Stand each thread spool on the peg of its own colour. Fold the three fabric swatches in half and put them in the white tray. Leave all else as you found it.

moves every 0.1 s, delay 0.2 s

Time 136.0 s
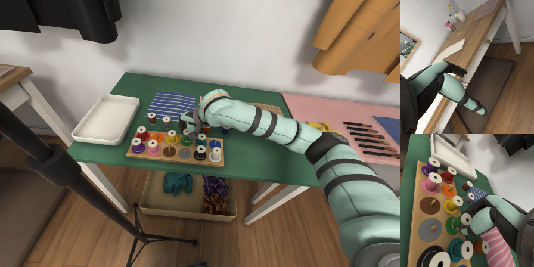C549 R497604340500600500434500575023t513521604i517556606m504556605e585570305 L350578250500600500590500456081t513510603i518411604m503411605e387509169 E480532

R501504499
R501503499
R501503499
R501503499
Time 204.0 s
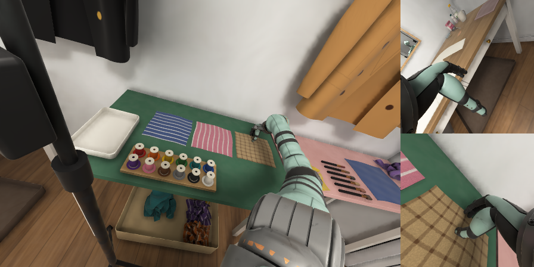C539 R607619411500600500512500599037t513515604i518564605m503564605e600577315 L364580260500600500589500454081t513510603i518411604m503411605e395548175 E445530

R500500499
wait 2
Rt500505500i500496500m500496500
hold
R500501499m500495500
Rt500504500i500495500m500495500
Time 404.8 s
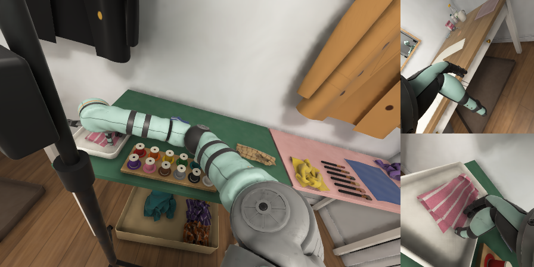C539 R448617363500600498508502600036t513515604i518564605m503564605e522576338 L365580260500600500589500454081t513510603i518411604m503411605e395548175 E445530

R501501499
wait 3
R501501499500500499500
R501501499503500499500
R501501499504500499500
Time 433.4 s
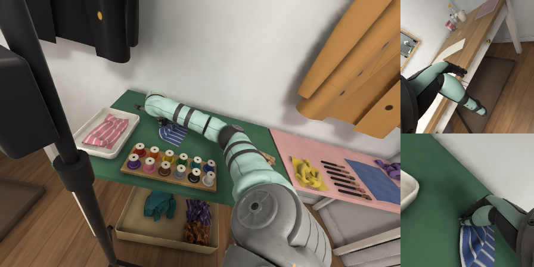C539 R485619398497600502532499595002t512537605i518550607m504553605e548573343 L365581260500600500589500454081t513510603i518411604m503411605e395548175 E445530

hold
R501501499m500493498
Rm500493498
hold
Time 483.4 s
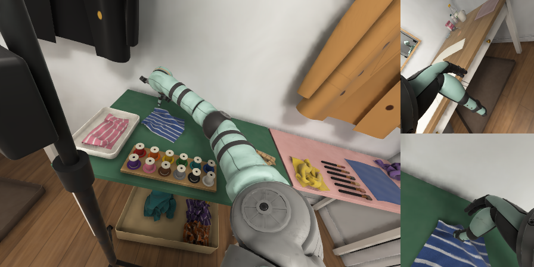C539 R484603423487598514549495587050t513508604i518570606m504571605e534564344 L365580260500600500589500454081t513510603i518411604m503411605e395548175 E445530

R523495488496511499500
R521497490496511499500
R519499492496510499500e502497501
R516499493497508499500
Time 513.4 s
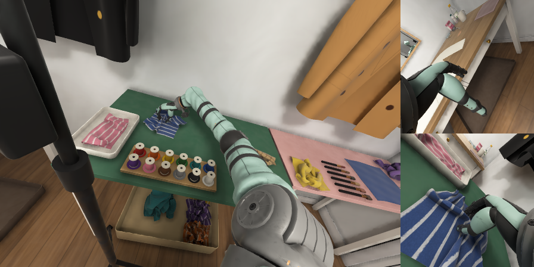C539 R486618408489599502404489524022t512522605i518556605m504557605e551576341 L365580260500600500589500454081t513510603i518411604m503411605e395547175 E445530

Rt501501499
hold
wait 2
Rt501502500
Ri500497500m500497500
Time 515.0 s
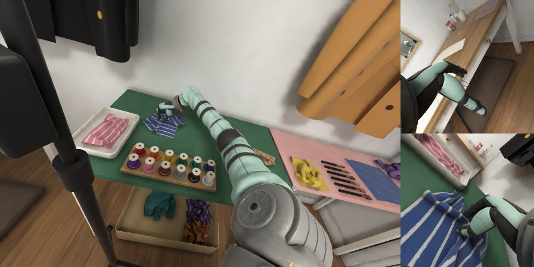C539 R484618409489599502404489524014t512518605i518545606m504544606e547576341 L365580260500600500589500454081t513510603i518411604m503411605e395548175 E445530

Rt501513498i500496499m500498499
Rt502522494i499492496m500497497
R500500499t504531490i498486493m500494496
Rt503526489i498486492m500493496
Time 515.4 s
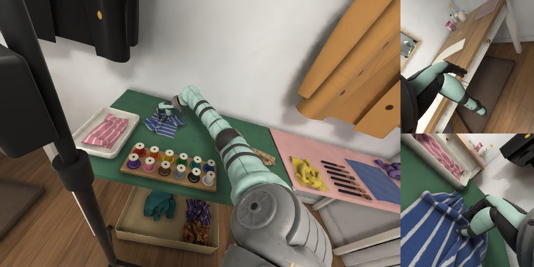C539 R483618409489599502403489524008t512518605i518539604m504539605e546576342 L365580260500600500589500454081t513510603i518411604m503411605e395548175 E445530

R500500498m501494497
Rt503525489i498485491m501494497
R500501498
hold
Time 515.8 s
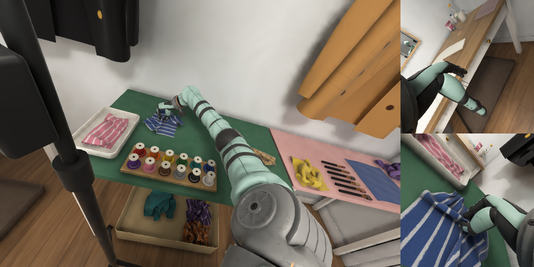C539 R483619409489599502404489524000t512528604i517538604m506538604e547576341 L365580260500600500589500454081t513510603i518411604m503411605e395547175 E445530

Ri498484491
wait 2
R500498499
hold
R500495499500500499500
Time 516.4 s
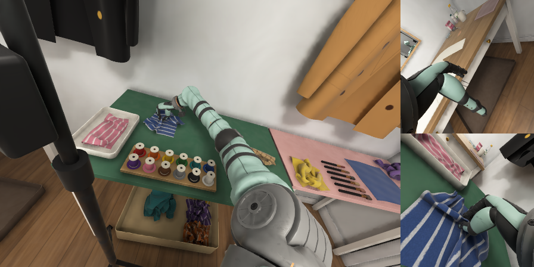C539 R483619409489599502404489524000t512528603i517538604m504537603e546576341 L365580260500600500589500454081t513510603i518411604m503411605e395548175 E445530

R500491498500500498500
R500488498500500497500
R500486499499500496500
R499483499499500495500
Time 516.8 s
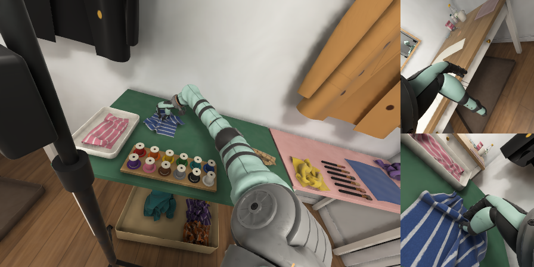C539 R483617409491600501403491524000t512528603i517538604m504537603e546574342 L365580260500600500589500454081t513510603i518411604m503411605e395547175 E445530

R500481498499500495500
R503480497
R506480497500500500500
R510481497501500503500
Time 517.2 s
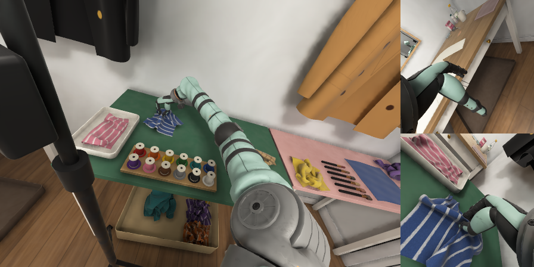C539 R483610409498600500403498524000t512528603i517538604m504537603e545570343 L365580260500600500589500454081t513510603i518411604m503411605e395547175 E445530

R511484496501500505500
R511487496501500505500
R510489496501500505500
R508491496501500504500
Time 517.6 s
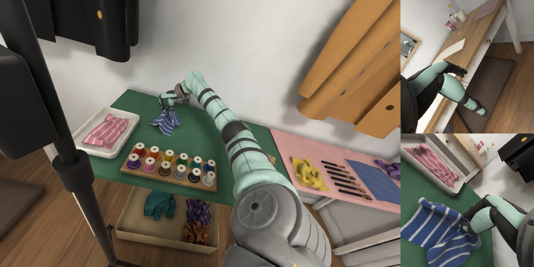C539 R487603408493600501403493524000t512528603i517538604m504537603e553569343 L365580259500600500589500454081t513510603i518411604m503411605e395547175 E445530

R506493497500500503500
R505495498500500502500
R504497498
R502497498500500501500
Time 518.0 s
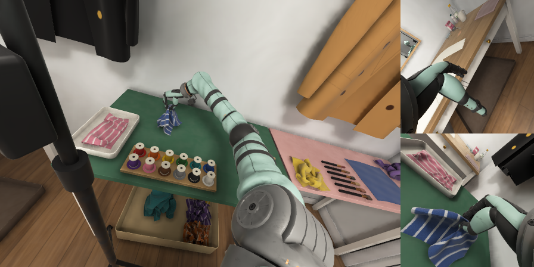C539 R490600407488599502404488524000t512528604i517538604m504537603e557569342 L365580260500600500589500454081t513510603i518411604m503411605e395547175 E445530

hold
hold
hold
hold
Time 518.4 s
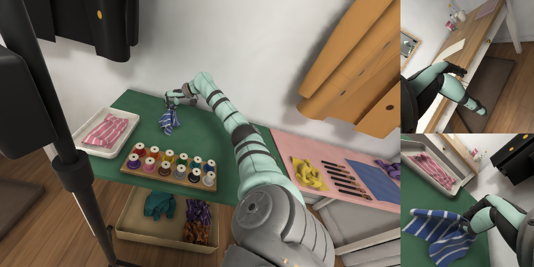C539 R490600407487599502404487524000t512528604i517538604m504537603e558569342 L365580260500600500589500454081t513510603i518411604m503411605e395547175 E445530

hold
hold
hold
hold
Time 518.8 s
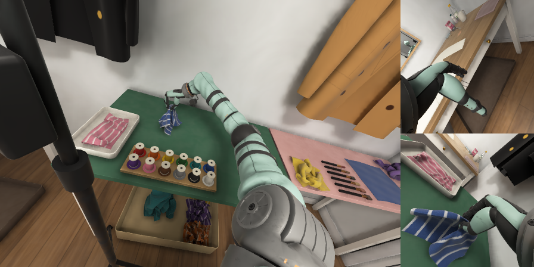C539 R490600407487599502404487524000t512528604i517538604m504537603e558569342 L365580260500600500589500454081t513510603i518411604m503411605e395547175 E445530

R502498498
R504498498501500501500
R507497497501500502500
R510497496501499503500
R514498496501499504500
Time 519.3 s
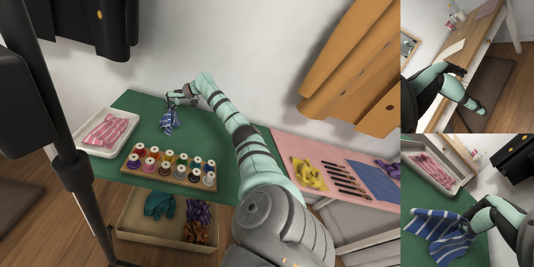C539 R491600407486599503404486524000t512528604i517538604m504537603e559569342 L365580260500600500589500454081t513510603i518411604m503411605e395547175 E445530

R517498496501500504500
R520498495501500505500
R523498494501499506500
R525500494501499507500
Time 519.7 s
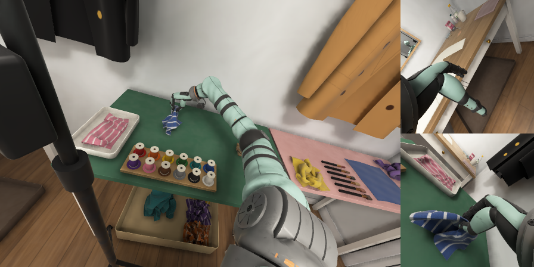C539 R498600406480598504405480523000t512528604i517538604m504537603e565570339 L365580260500600500589500454081t513510603i518411604m503411605e395547175 E445530

R526501494501499507500
R527503494502499507500
R527503494502500507500
R525504494501500507500
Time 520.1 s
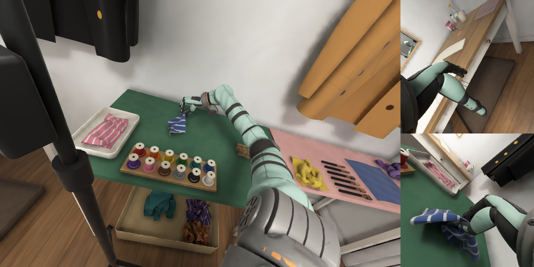C539 R510601404468595506408468521000t512528604i517538604m504537603e577575333 L365580260500600500589500454081t513510603i518411604m503411605e395548175 E445530

R523505494501499506500
R520505495501499505500
R517504496501500505500
R513503496501500504500t503525489
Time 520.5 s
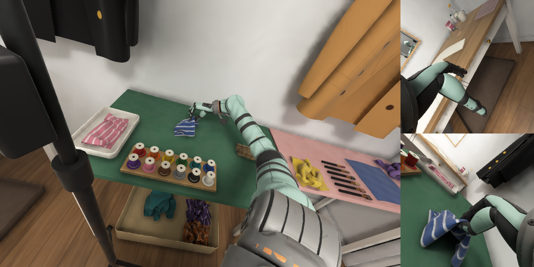C539 R520603402459591508411458519000t512528604i517538604m504537603e582580328 L365580260500600500589500454081t513510603i518411604m503411605e395548175 E445530

R510502496501499503500
R507500497
R505499498500500501500
hold
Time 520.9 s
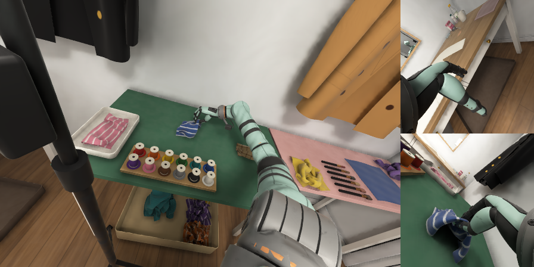C539 R524605401455589509413454518000t512528604i517538604m504537603e584583326 L365580260500600500589500454081t513510603i518411604m503411605e395548175 E445530

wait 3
R500498499
hold
R500498499
hold
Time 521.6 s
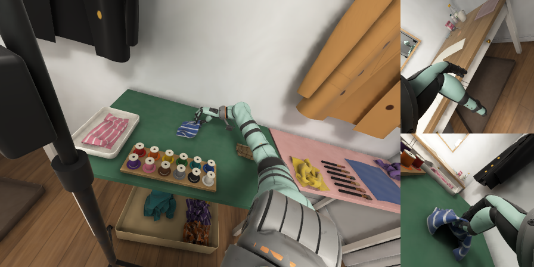C539 R525605401454589508413454518000t512528604i517538604m504537603e584583325 L365580260500600500589500454081t513510603i518411604m503411605e395548175 E445530

R500498499
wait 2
R500498500
R501498501
R502499503
R502499505
R503499508
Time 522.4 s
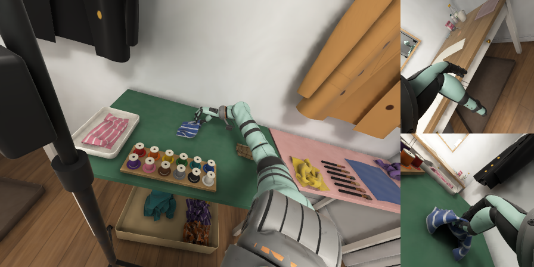C539 R525605402454589508413454519000t512528604i517538604m504537603e583583326 L365580260500600500589500454081t513510603i518411604m503411605e395548175 E445530

R505500509
R505500510
R505501511501499500500
R506502512
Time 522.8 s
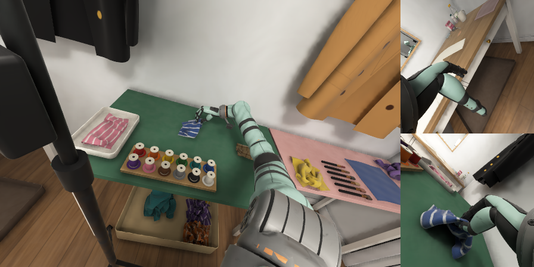C539 R527606406454589508413453518000t512528604i517538604m504537603e578581330 L365580260500600500589500454081t513510603i518411604m503411605e395548175 E445530

R506502511
R506502510500500499500
R505502509
R504502507
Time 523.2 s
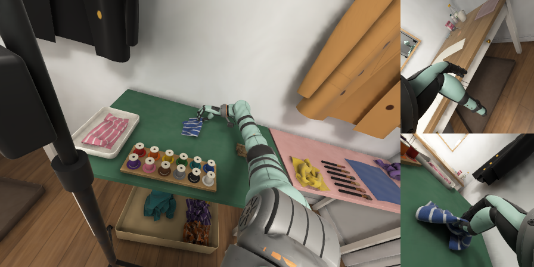C539 R529608412454588508413453517000t512528604i517538604m504537603e571577335 L365580260500600500589500454081t513510603i518411604m503411605e395548175 E445530

R504501504
R503500502
R502499500500500500500
hold
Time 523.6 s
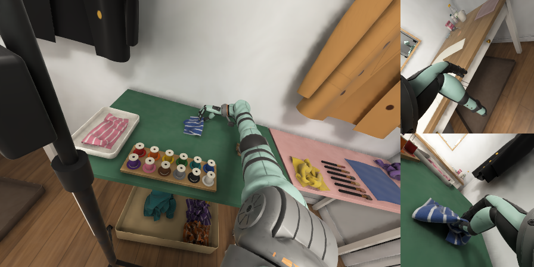C539 R531610415454589508413454517000t512528604i517538604m504537603e564572339 L365580260500600500589500454081t513510603i518411604m503411605e395548175 E445530

R500498498
hold
hold
hold
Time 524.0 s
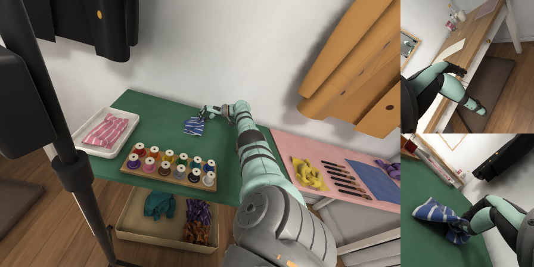C539 R531610415454589508413454517000t512528604i517538604m504537603e563571340 L365580260500600500589500454081t513510603i518411604m503411605e395548175 E445530

hold
R500498497
R500499495499499500500
R501499493498498501500
R501500491498498501500
R501501489497498501500
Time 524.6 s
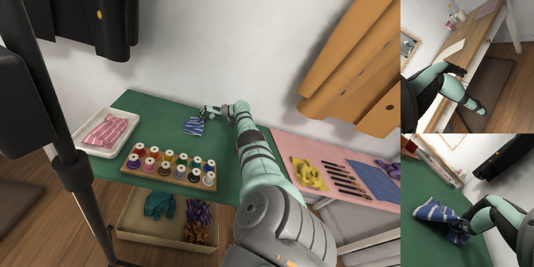C539 R531611415454589506413454517000t512528604i517538604m504537603e562570340 L365580260500600500589500454081t513510603i518411604m503411605e395548175 E445530

R501502486496497501500
R501502485496497501500
R501501484496497502500
R501501483495497502500
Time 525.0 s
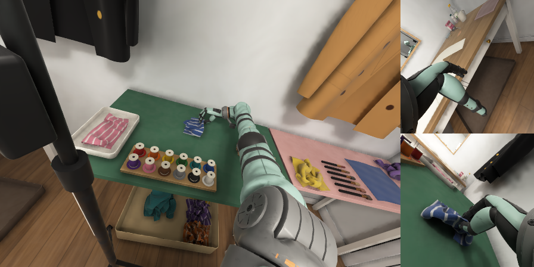C539 R532612410453588500413453516000t512528604i517538604m504537603e566575338 L365580260500600500589500454081t513510603i518411604m503411605e395548175 E445530

R501500484495497502500
R502499484496497502500
R502499483497497501500
R501499483497498501500e507514491
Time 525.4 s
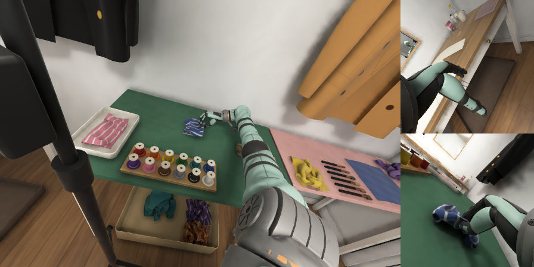C539 R532613404451587492414452515000t512528604i517538604m504537603e571579334 L365580260500600500589500454081t513510603i518411604m503411605e395548175 E445530

R501499484497498501500e503515491
R501499485498498501500
R501499486498498502500
R501498488498498502500
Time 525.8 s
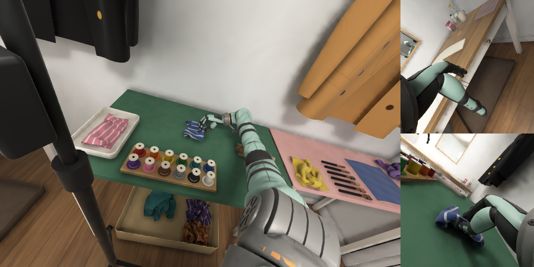C539 R533614397450586487414452515000t512528604i517538604m504537603e575585330 L365580260500600500589500454081t513510603i518411604m503411605e395548175 E445530

R501498490
R500498493499499500500
R500498496499499500500
R500498497
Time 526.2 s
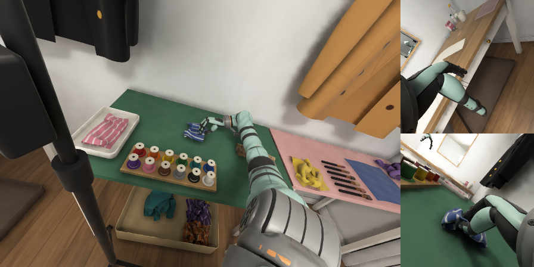C539 R533614393449584484414451514000t512528604i517538604m504537603e577587327 L365580260500600500589500454081t513510603i518411604m503411605e395548175 E445530

hold
hold
hold
R500498499
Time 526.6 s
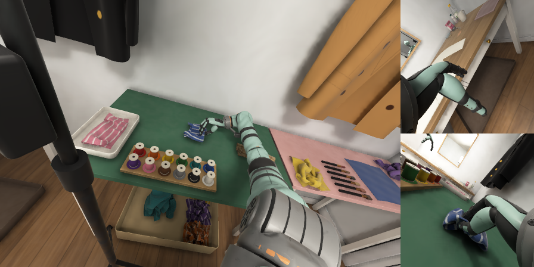C539 R533614392449584483414451514000t512528604i517538604m504537603e578587327 L365580260500600500589500454081t513510603i518411604m503411605e395548175 E445530

R500498500
R500497500501501500500
R500496502502502500500
R500495504503502499500
R499493507505503499500
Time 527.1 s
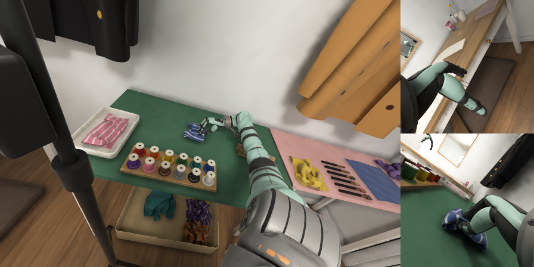C539 R533613393449585485414451514000t512528604i517538604m504537603e578587327 L365580260500600500589500454081t513510603i518411604m503411605e395548175 E445530

R499493509506504498500
R500493512506505498500
R500493514508506498500
R500494516509507497500
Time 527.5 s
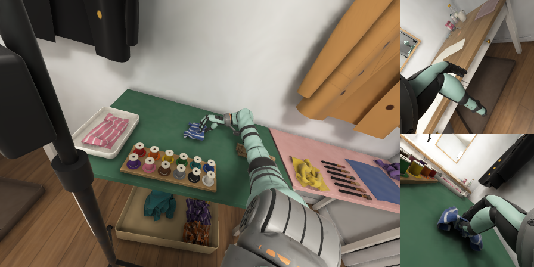C539 R533612397450586493414452515000t512528604i517538604m504537603e578587327 L365580260500600500589500454081t513510603i518411604m503411605e395548175 E445530

R501495517509507497500
R501496517509506498500
R501498517507505498500
R501499515505504498500
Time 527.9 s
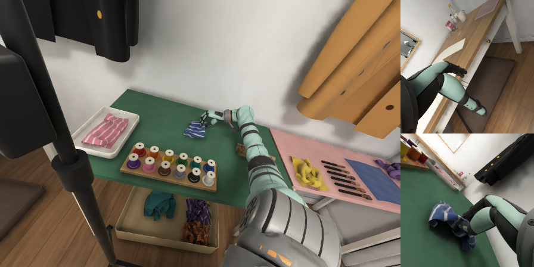C539 R533610405454588509413453517000t512528604i517538604m504537603e577586328 L365580260500600500589500454081t513510603i518411604m503411605e395548175 E445530

R501500514
R502500512
R501499509
R501498506
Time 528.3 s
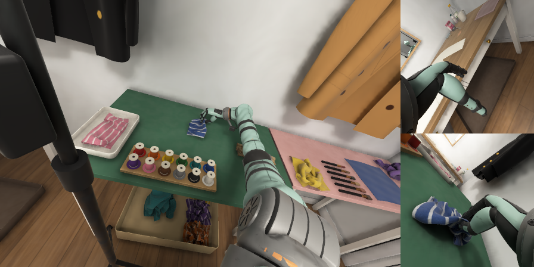C539 R533611413456588515413454518000t512528604i517538604m504537603e572583332 L365580260500600500589500454081t513510603i518411604m503411605e395548175 E445530

R501499503
hold
hold
hold
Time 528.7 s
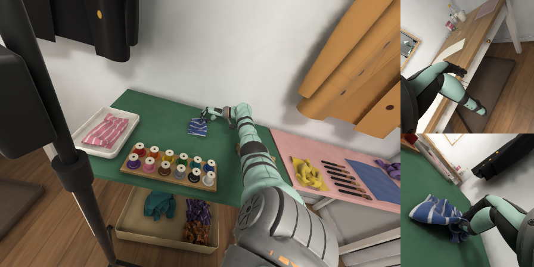C539 R534611416456588516413454518000t512528604i517538604m504537603e568579336 L365580260500600500589500454081t513510603i518411604m503411605e395547175 E445530

R500499499t503522491i498487493m500497498
R500500499t501507498i500504500m499510502
R500501498t501490501i501523502m499525503
R500501498t500483501i501528502m500528503
Rt500480501i500523500m500520500
